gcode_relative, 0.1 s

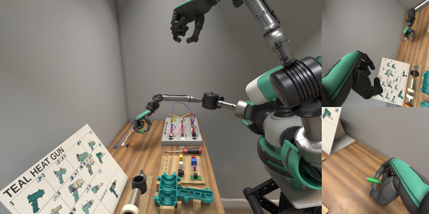R 701 -221 106, -8 35 -93, 98 22 0, 2, tips 18 34 106, 18 57 108, 7 45 66, -10 42 59, -21 41 53. L 480 134 561, 34 20 -92, -72 68 -12, 13, tips 17 -27 107, 17 -66 107, 6 -44 75, -10 -40 66, -21 -39 59. Base. Camera 496 760 536, 9 -96 -27, -100 -8 -5

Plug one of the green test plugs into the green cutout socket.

T1 G91 G1 X-8.6 Y-5.4 Z19.1 A-3.6 B-0.9 C1.5 S0.0
T1 M100 (thumb) 0.0 1.0 0.1
T1 M100 (index) 0.0 -1.0 0.0
T1 M100 (little) 0.0 0.0 -1.0
T2 G91 G1 X0.0 Y0.0 Z0.0 A0.0 B0.0 C0.0 S12.5
